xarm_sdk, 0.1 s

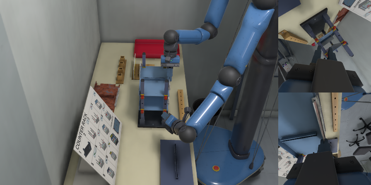R 434 94 251, 3 27 -96, -99 14 1, 1. L 479 304 175, 24 -90 -36, 70 -10 71, 24. Base. Camera 717 1418 1246, -7 -77 -63, -100 10 0
right.set_servo_cartesian([433.9, 93.6, 250.9, 179.4, 15.5, -98.1])
right.set_gripper_position(6)
left.set_servo_cartesian([479.4, 304.3, 174.9, 117.2, 37.6, 32.1])
left.set_gripper_position(221)
base.move(0.0, 0.0, 0.0)

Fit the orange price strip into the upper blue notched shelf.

right.set_servo_cartesian([434.5, 94.2, 250.6, 179.4, 15.4, -98.1])
right.set_gripper_position(142)
left.set_servo_cartesian([479.8, 304.0, 174.8, 117.2, 37.6, 32.1])
